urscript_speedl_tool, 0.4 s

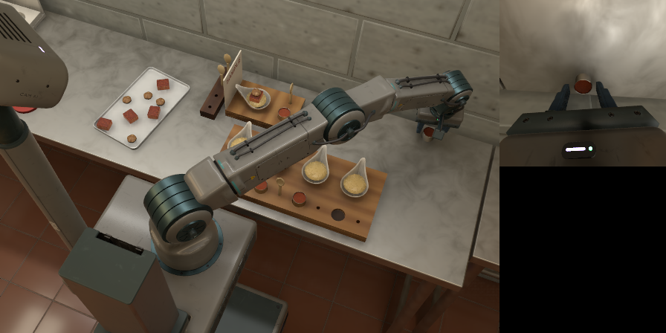R 484 1247 899, 5 99 16, -98 1 22, 51. Base. Camera 1279, -1 85 53, 100 1 0

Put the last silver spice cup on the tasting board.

speedl(in_tool([0.004, 0.000, 0.022, 0.00, 0.00, 0.00]), a=5)
rq_move(138)
set_base([0.000, 0.000, 0.000])
